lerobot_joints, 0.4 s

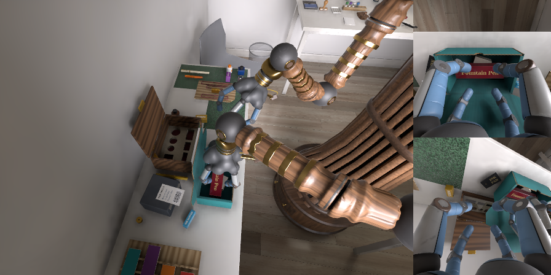R joints -26 19 9 120 -10 -105 -38, 701 -71 189, 56 4 -83, 53 75 39, 70, tips 0 -45 179, 45 0 179, 0 45 179, -45 0 179. L joints 32 76 -95 83 74 -80 -9, 775 125 101, 7 -2 -100, -47 88 -5, 75, tips 0 48 178, 48 0 179, 0 -47 178, -47 0 178. Torso joints 377. Base. Camera 859 462 831, -7 -57 -82, -99 15 -2
{"right_j1.pos": -26.3, "right_j2.pos": 18.6, "right_j3.pos": 8.6, "right_j4.pos": 120.2, "right_j5.pos": -10.2, "right_j6.pos": -104.8, "right_j7.pos": -38.0, "right_grip.pos": 36, "right_thumb_x.pos": 0.0, "right_thumb_y.pos": -44.7, "right_thumb_z.pos": 179.0, "right_index_x.pos": 44.9, "right_index_y.pos": 0.0, "right_index_z.pos": 178.7, "right_middle_x.pos": 0.1, "right_middle_y.pos": 44.5, "right_middle_z.pos": 178.8, "right_ring_x.pos": -44.8, "right_ring_y.pos": 0.0, "right_ring_z.pos": 179.0, "left_j1.pos": 31.5, "left_j2.pos": 76.2, "left_j3.pos": -95.2, "left_j4.pos": 83.2, "left_j5.pos": 73.9, "left_j6.pos": -79.8, "left_j7.pos": -8.5, "left_grip.pos": 39, "left_thumb_x.pos": 0.0, "left_thumb_y.pos": 47.5, "left_thumb_z.pos": 178.2, "left_index_x.pos": 47.8, "left_index_y.pos": 0.4, "left_index_z.pos": 178.6, "left_middle_x.pos": -0.1, "left_middle_y.pos": -47.5, "left_middle_z.pos": 178.1, "left_ring_x.pos": -47.4, "left_ring_y.pos": 0.1, "left_ring_z.pos": 178.1, "t1.pos": 376.9, "forward.pos": 0.0, "left.pos": 0.0, "turn_left.pos": 0.0}

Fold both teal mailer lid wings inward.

{"right_j1.pos": -25.6, "right_j2.pos": 16.5, "right_j3.pos": 8.9, "right_j4.pos": 120.4, "right_j5.pos": -9.0, "right_j6.pos": -97.9, "right_j7.pos": -39.1, "right_grip.pos": 35, "right_thumb_x.pos": 0.0, "right_thumb_y.pos": -44.8, "right_thumb_z.pos": 179.2, "right_index_x.pos": 44.8, "right_index_y.pos": 0.0, "right_index_z.pos": 178.9, "right_middle_x.pos": 0.1, "right_middle_y.pos": 44.7, "right_middle_z.pos": 178.8, "right_ring_x.pos": -44.8, "right_ring_y.pos": 0.0, "right_ring_z.pos": 179.1, "left_j1.pos": 38.0, "left_j2.pos": 80.5, "left_j3.pos": -93.3, "left_j4.pos": 85.7, "left_j5.pos": 79.2, "left_j6.pos": -82.1, "left_j7.pos": -27.1, "left_grip.pos": 39, "left_thumb_x.pos": 0.0, "left_thumb_y.pos": 48.1, "left_thumb_z.pos": 178.6, "left_index_x.pos": 48.7, "left_index_y.pos": 0.3, "left_index_z.pos": 178.6, "left_middle_x.pos": 0.2, "left_middle_y.pos": -48.1, "left_middle_z.pos": 178.4, "left_ring_x.pos": -48.0, "left_ring_y.pos": 0.2, "left_ring_z.pos": 178.5, "t1.pos": 377.1, "forward.pos": -0.2, "left.pos": -0.1, "turn_left.pos": 0.0}
